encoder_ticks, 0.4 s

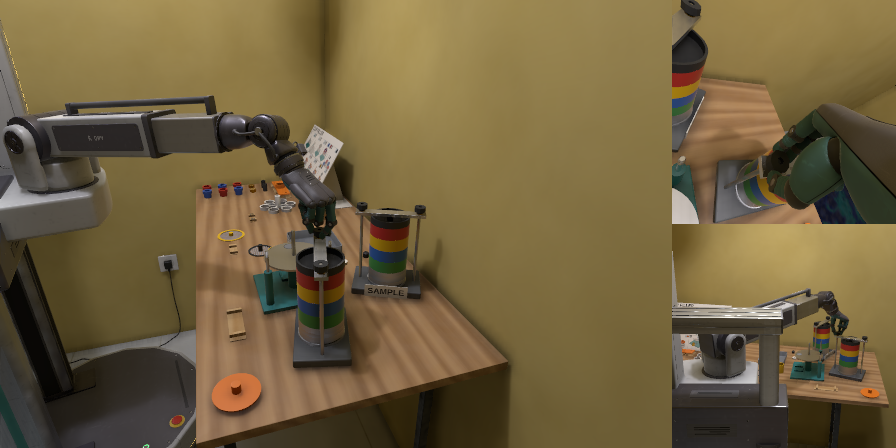R joints 46 94 139 -11 -59 17, 542 -535 1016, -1 0 -100, 49 -87 -1, 20, tips 15 30 121, 24 66 123, 6 64 123, -8 30 72, -16 30 62. Torso joints 672. Base. Camera 204 -1240 1376, 43 80 -40, 88 -47 0
2572,3120,139,1928,1375,2238,20,15,30,121,24,66,123,6,64,123,-8,30,72,-16,30,62,672,0,0,2048

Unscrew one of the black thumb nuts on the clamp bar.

2666,3117,179,2356,1264,1483,5,16,42,118,23,56,121,6,59,120,-8,28,67,-16,30,59,672,0,0,2048
